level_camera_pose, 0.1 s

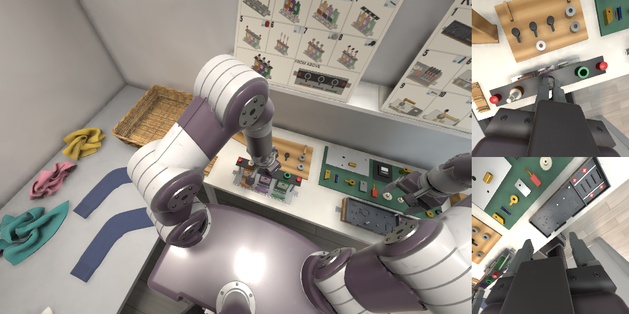R 523 609 195, -1 100 1, 59 1 -80, 74. L 128 660 342, 26 94 23, 67 -1 -74, 10. Base. Camera 824, 0 86 51, 100 0 0
R631652299499600501559501420074 L532665336526594523567499426010 B500500500

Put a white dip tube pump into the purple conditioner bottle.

L532665336526594523567499426025
